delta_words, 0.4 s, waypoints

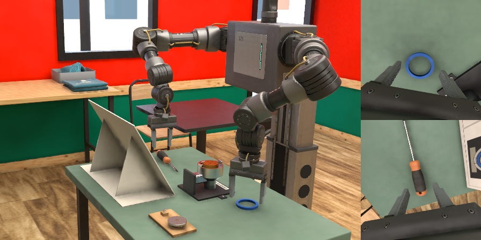R -63 574 1826, 0 100 0, -92 0 -39, 56. L 228 610 1396, 0 100 0, -88 0 47, 90. Base. Camera 642, 1 25 97, 100 -2 0

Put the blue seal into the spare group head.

R right 0 L right 3 down 14 away 1 tipaway 0 B500500500
